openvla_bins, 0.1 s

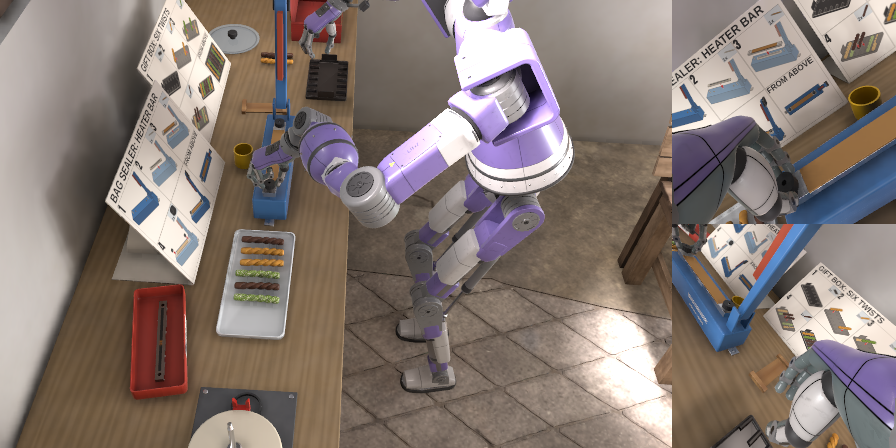R -48 -498 1965, -4 68 73, -92 26 -28, 34, tips 16 22 124, 24 71 125, 6 71 125, -10 40 66. L -163 -104 1675, -4 68 73, 100 6 0, 20, tips 15 -28 124, 24 -62 126, 6 -64 125, -10 -43 56. Base. Camera 2032, 4 -68 -74

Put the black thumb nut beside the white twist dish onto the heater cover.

128 128 128 128 128 128 90 128 128 128 128 128 128 128 128 128 128 128 128 128 128 128 128 128 128 56 128 136 130 129 124 129 128 124 129 128 128 128 128 128 128
